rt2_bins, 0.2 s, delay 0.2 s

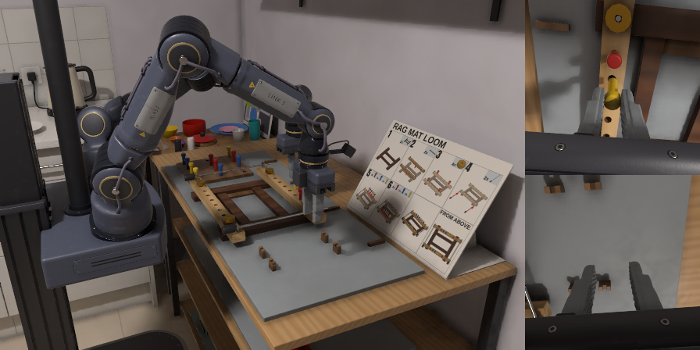R 460 -380 153, 0 0 -100, 0 -100 0, 35. L 570 -92 129, 0 0 -100, -100 0 0, 17. Base. Camera -33 -1215 645, 37 85 -38, 91 -41 -1

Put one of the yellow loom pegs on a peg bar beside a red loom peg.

0 128 128 128 128 128 128 175 128 129 124 128 128 128 226 128 128 128
